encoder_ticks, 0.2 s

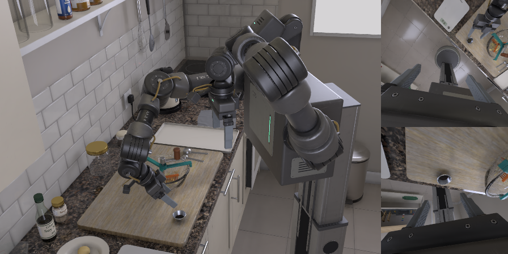R joints 97 -8 -125 68 -74 53 155, 443 -34 135, -58 -7 -81, 10 -100 1, 74. L joints 146 26 -90 132 -68 53 -153, 301 143 463, 0 -1 -100, 0 -100 1, 110. Torso joints 876. Base. Camera 584 1156 1063, -16 -86 -48, -98 21 -5
3154,1954,623,2826,1209,2651,3807,74,3714,2346,1024,3550,1279,2654,310,110,876,0,0,2048

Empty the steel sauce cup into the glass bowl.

3154,1956,626,2828,1210,2648,3809,74,3715,2349,1024,3551,1278,2655,309,110,876,0,0,2046
